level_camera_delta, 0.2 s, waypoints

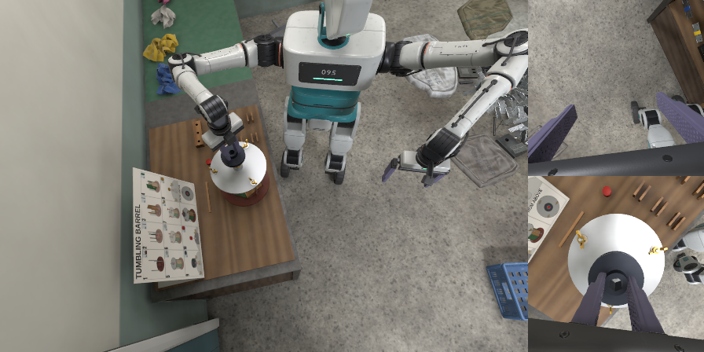R -198 861 471, 0 100 0, 75 0 66, 33. L 407 923 364, 0 100 0, -98 0 18, 128. Base. Camera 1163, -9 91 40, 100 10 0

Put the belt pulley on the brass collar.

R500503501500500500490 L500500500 B500500500
